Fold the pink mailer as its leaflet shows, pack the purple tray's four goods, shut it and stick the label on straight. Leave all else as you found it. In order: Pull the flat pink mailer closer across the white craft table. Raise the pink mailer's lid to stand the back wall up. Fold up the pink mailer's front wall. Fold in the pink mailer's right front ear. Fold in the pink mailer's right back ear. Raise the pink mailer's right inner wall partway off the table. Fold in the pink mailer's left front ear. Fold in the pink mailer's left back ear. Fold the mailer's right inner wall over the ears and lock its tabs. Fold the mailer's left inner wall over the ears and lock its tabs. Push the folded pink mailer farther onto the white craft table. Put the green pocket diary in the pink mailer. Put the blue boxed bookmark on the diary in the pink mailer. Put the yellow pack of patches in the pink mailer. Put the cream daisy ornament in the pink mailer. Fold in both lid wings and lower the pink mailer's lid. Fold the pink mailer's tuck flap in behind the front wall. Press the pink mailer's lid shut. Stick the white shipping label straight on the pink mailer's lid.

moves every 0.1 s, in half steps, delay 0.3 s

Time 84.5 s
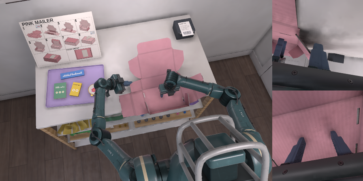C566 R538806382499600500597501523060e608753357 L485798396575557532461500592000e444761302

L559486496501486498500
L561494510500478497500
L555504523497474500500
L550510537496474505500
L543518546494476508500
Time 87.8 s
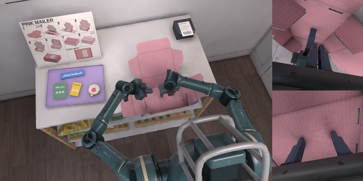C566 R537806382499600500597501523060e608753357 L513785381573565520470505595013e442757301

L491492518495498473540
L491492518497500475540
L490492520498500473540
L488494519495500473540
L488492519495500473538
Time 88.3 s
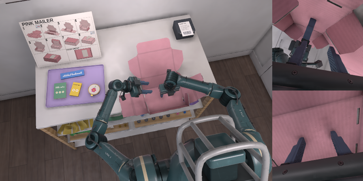C566 R537806382499600500597501523060e608753357 L511783385587546519472516595058e445762302

L490490520495500473500
L490492520495498473500
L490496515496498476500
L496508502497500485500
L503520487498500493500
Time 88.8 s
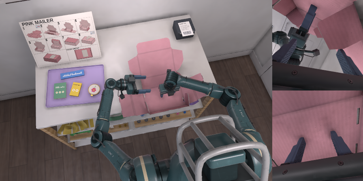C566 R537806382499600500597501523060e608753357 L508780390596523517477526594103e451766305

L505524478
L504520472504500501500
L506510469510500503500
L508506463512500504500e474508462
L510508462508500503500
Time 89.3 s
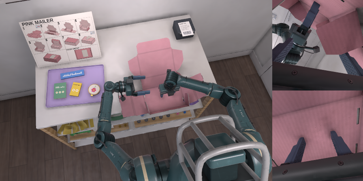C566 R537806382499600500597501523060e608753357 L508783387597514517479529593109e451770302

L510508462
L510510462496502499500
L510512462
L507516465499500502500
L508518468506500502500
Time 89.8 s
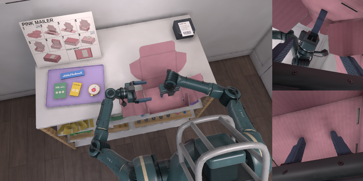C566 R537806382499600500597501523060e608753357 L510783377597515519478520595109e445772291

L506520477518502504500
L504520485523502506500
L502514494516500505500
hold
L499508502
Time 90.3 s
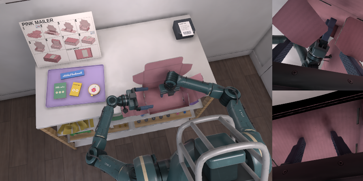C566 R537806382499600500597501523060e608753357 L512786369597515520478511597110e443775283

hold
L498508503500500500460
L498510509502500501460
L496512515506500502460
L496516518508502503460
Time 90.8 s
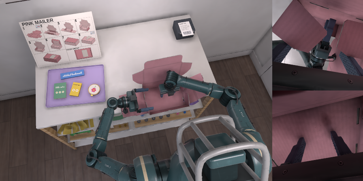C566 R537806382499600500597501523060e608753357 L512786368597515521478506597109e443775283

L498516516508502503460
L497518513503500502460
L497518513502498501468
L497516513
R502514501 L497518513499500502500
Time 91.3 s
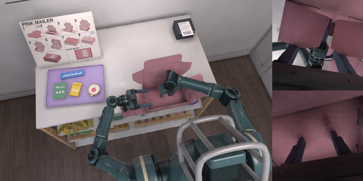C566 R537806382499600500597501523060e608753357 L511787371597515521478500598067e445776286

R503476500 L496522512
R504430501e504460514 L497524510
R505396504 L498526506
R506392505502500501500 L498528503
R517400511509502507500 L498530503
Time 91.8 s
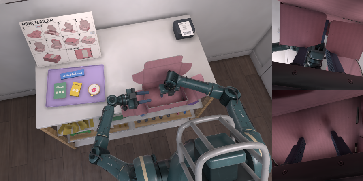C566 R538803381499600500597501523060e609749358 L511788373597514521479500598039e446777287

R528412519519504518500
R542438531531506529500
R552460538537508537500
R556470539542508541500
R552472544542508541500
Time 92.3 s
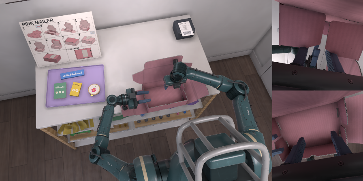C566 R543775384490599511597508521060e621740360 L511788373597514521479499598039e447777287

R534480560532506530500
R511492580521506519500e532504485
R494500592511504511500
R491502582507502508500
R513500528501500508500
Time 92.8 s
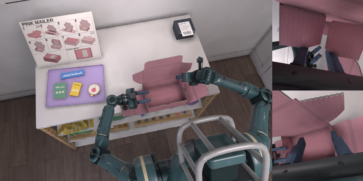C566 R555767397463581545593531521060e644744352 L511788373597514521479499598039e447777287

R541500471497500510500
R559506447494500513500
R567514451492498517500
R578524469488496519500
R585534486487496520500
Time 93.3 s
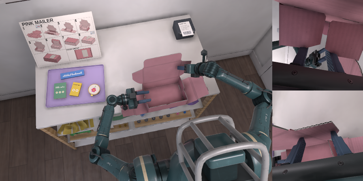C566 R560767403456575548589539521060e652746346 L511788373597514521479499598039e447777287

R589540494488496521500
R588542495488496521500
R588542495488496521500
R582536496488496521500
R551522500
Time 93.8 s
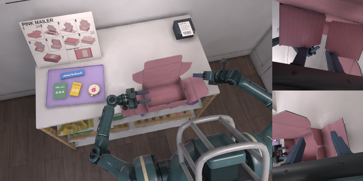C566 R583773396441569541580557519060e674743325 L511788373597514521479499598039e447777287

R518510504
hold
R498504503499500502500
R499502502
hold
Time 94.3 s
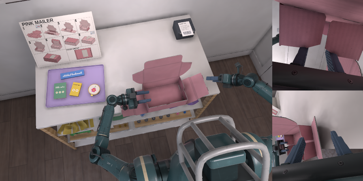C566 R597779396432564536573567517060e679739317 L511788373597514521479499598039e447777287

R500508503
R515544510498498499500
R528580517
R517586514e493520505
R497570508
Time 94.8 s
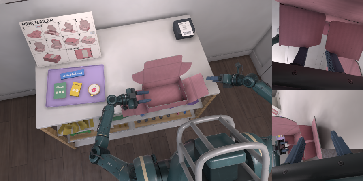C566 R597780396432564536572567517060e679740317 L511788373597514521479499598039e447777287

R468538498
R446508491500500500500
R439476487
R440456489
R436456488
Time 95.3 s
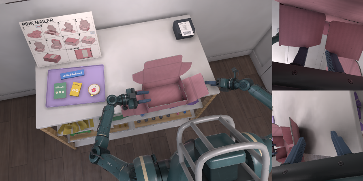C566 R597796397432564535572567517060e677745320 L511788373597514521479499598039e447777287

R432462490
R430474496499500502500
R432478500
R432484502503502500500
R435490502507504495500
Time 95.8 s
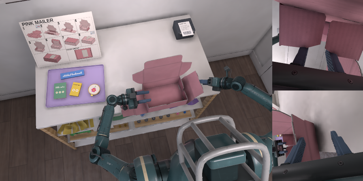C566 R581785393431563535571568517060e673747325 L511788373597514521478499598039e447777287

R436500500509506489500
R437510499511508483500e451520543
R443522501513506477500
R452532500514504470500
R466536501512504466500
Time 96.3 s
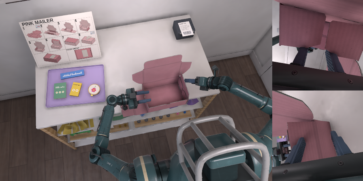C566 R563782393435565540575564518060e662752336 L511788373597514521478499598039e447777287

R479538501511502463500
R490538503510500462500
R498536503508500461500
R503536505507500459500
R511538506508500461500
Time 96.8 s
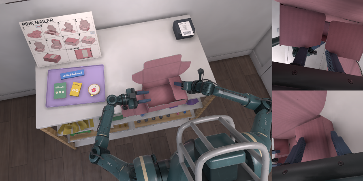C566 R554790392457575550590537522060e647756346 L511788373597514521478499598039e447777287

R522538507507502465500
R527536508504502472500
R518524506501500483500
R509514505
hold
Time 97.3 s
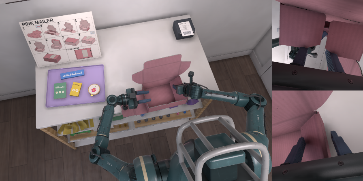C566 R556797393482581556597505523060e639757350 L511788373597513521478500598039e447777287

hold
hold
hold
R499518504498500499460
R498528506498500499460e498502499
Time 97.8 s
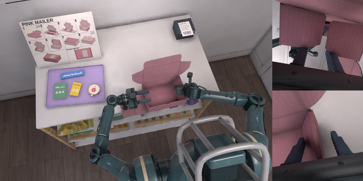C566 R558799393486582556597501523060e638757350 L511788373597513521478500598039e447777287

R498522506500500500460
R499508504500500500461 L498528503
L500518503
L502508504
L509504505
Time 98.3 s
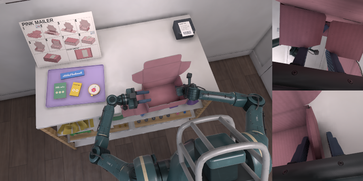C566 R558802394486582556597501523033e638757350 L511788373597514521478500598039e447777287

L515502507
L518502506
L516498505
R498504503501502498497 L510488503
L506480502
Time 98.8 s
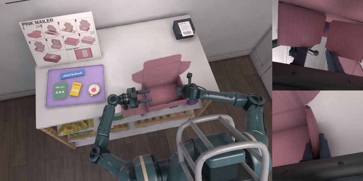C566 R558802394486582555597501524009e639757350 L513788374596515522478500598040e447777288

L497474500
L493472499
L494482501
hold
L500500500
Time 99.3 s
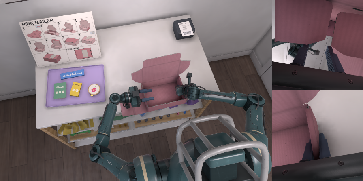C566 R558802394486582555597501523009e638757350 L514783374596516522478500598040e446775289

hold
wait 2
L498502499
L500502497
hold
L500500500
